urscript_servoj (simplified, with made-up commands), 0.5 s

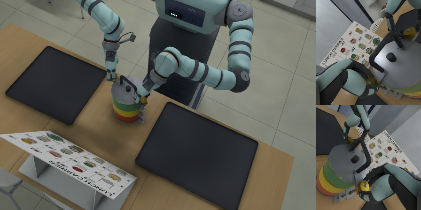R joints 114 73 -87 119 -126 71 -138, 551 -139 183, 0 0 -100, 96 30 0, 20, tips 11 24 104, 21 58 105, 5 56 105. L joints 90 39 -48 96 89 -102 75, 598 16 184, -1 1 -100, -90 43 1, 20, tips 16 -25 104, 20 -56 105, 5 -57 105. Torso joints 135. Base. Camera 1118 222 1125, -48 -13 -87, -40 91 8
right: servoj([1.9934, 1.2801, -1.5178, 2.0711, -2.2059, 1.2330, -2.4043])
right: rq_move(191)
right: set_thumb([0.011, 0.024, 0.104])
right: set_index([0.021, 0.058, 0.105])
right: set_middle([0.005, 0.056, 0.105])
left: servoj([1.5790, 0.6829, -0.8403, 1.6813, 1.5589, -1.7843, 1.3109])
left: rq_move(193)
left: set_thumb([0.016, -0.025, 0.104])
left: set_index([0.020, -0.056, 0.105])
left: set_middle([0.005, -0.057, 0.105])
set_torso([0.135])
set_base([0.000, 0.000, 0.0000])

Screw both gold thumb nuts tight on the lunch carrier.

right: servoj([2.0476, 1.2046, -1.5618, 2.0816, -2.3615, 1.4631, -2.1308])
right: rq_move(184)
right: set_thumb([0.012, 0.022, 0.104])
right: set_index([0.020, 0.060, 0.105])
right: set_middle([0.005, 0.057, 0.105])
left: servoj([1.4932, 0.6357, -0.6602, 1.4940, 1.8411, -1.6783, 0.4039])
left: rq_move(186)
left: set_thumb([0.015, -0.024, 0.104])
left: set_index([0.019, -0.058, 0.105])
left: set_middle([0.005, -0.059, 0.105])
set_torso([0.136])
set_base([0.000, 0.000, -0.0004])
